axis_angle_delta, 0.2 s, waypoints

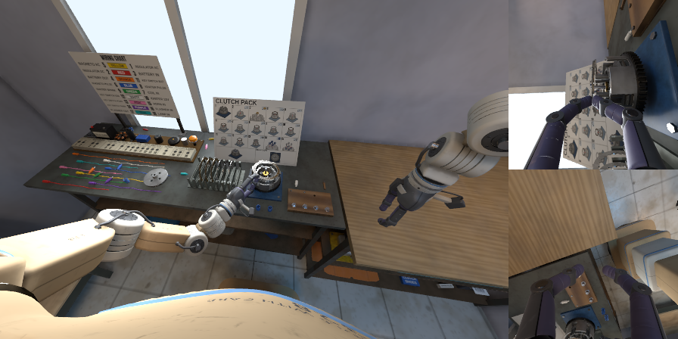R 362 -324 992, 0 0 -100, -92 38 0, 27, tips 0 -22 146, 0 22 146. L 500 57 909, 86 -51 0, 0 0 -100, 0, tips 0 5 144, 0 -7 145. Base. Head 8 49. Camera 94 10 1441, 64 9 -76, 14 -99 0

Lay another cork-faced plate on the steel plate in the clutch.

right position: 0.0 0.0 0.0; gripper: 2.8; thumb: 0.0 0.1 0.0; index: 0.0 0.0 0.0
left position: -0.1 0.0 -0.3; rotation: 0.03 0.04 1.00 1.5; thumb: 0.0 -2.6 -1.6; index: 0.0 4.0 -3.0
base: 0.0 0.0 0.0
head: -0.1 0.0
